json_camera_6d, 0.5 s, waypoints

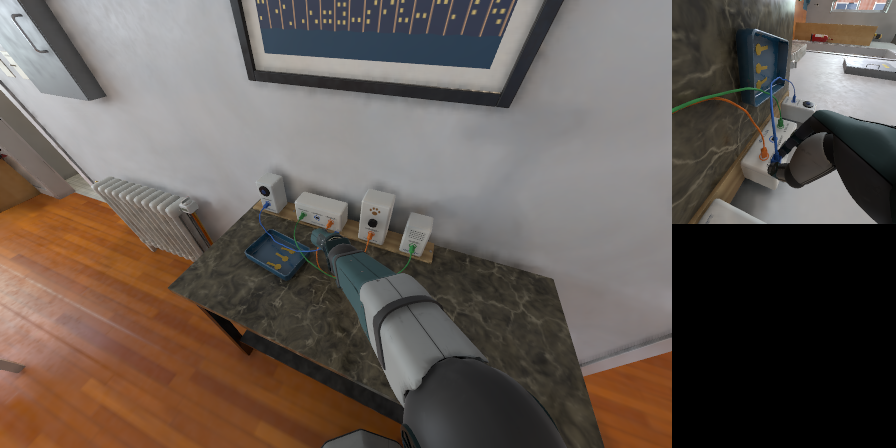R -9 40 730, 37 -9 92, -89 -32 33, 2, tips 17 34 124, 17 58 125, 7 45 63. Base. Head 75 45. Camera 669, 0 -71 -71
{"arm": {"position": [-0.009, 0.040, 0.730], "rotation": [-0.268, 0.941, 0.205, -0.888, -0.324, 0.326], "gripper": 0.002, "thumb": [0.017, 0.034, 0.124], "index": [0.017, 0.058, 0.125], "middle": [0.007, 0.045, 0.063]}, "base": [0.000, 0.000, 0.000], "head": [1.308, 0.787]}

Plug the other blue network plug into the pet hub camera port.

{"arm": {"position": [-0.078, 0.030, 0.769], "rotation": [-0.247, 0.949, 0.197, -0.916, -0.295, 0.274], "gripper": 0.000, "thumb": [0.019, 0.062, 0.112], "index": [0.021, 0.030, 0.111], "middle": [0.007, 0.045, 0.063]}, "base": [0.000, 0.000, 0.000], "head": [1.308, 0.786]}
